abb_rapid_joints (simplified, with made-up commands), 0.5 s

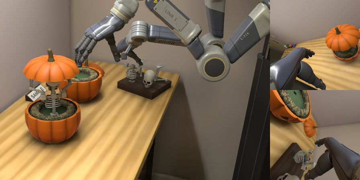R joints 32 0 -18 97 -49 -85 27, 328 -431 147, -48 -35 -81, 60 -80 0, 96, tips 15 -12 123, 24 106 124, 6 106 125, -10 40 66, -22 39 60. L joints -20 47 -5 81 -11 -93 20, 591 24 341, 0 0 -100, -100 0 0, 96, tips 15 12 123, 21 -106 124, 4 -106 125, -13 -107 122, -28 -104 102. Torso joints 711. Base. Camera 856 1024 737, -33 -84 -43, -94 33 6
T_ROB_R: MoveAbsJ [32.2,-0.4,-18.5,96.7,-48.6,-84.9,26.8], v10, fine, tool0;
T_ROB_R: g_MoveTo 96.0;
T_ROB_R: Set_thumb [14.8,-12.0,122.7];
T_ROB_R: Set_index [23.8,106.1,124.2];
T_ROB_R: Set_middle [6.5,106.4,125.3];
T_ROB_R: Set_ring [-9.8,40.3,66.0];
T_ROB_R: Set_little [-21.7,39.4,59.7];
T_ROB_L: MoveAbsJ [-20.2,46.6,-4.7,81.0,-11.1,-93.2,20.5], v10, fine, tool0;
T_ROB_L: g_MoveTo 96.0;
T_ROB_L: Set_thumb [15.0,12.0,123.1];
T_ROB_L: Set_index [21.1,-105.6,124.2];
T_ROB_L: Set_middle [4.0,-106.2,125.3];
T_ROB_L: Set_ring [-12.6,-106.9,121.5];
T_ROB_L: Set_little [-28.2,-104.4,102.2];
Set_torso [711.3];
Set_base [0.0,0.0,0.0];

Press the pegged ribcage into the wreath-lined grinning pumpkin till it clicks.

T_ROB_R: MoveAbsJ [33.7,-3.7,-16.4,94.7,-49.5,-78.8,28.2], v80, fine, tool0;
T_ROB_R: Set_thumb [14.8,-12.1,122.7];
T_ROB_R: Set_index [23.7,105.3,124.4];
T_ROB_R: Set_middle [6.4,106.6,125.3];
T_ROB_R: Set_ring [-9.8,40.3,65.9];
T_ROB_R: Set_little [-21.5,39.4,59.7];
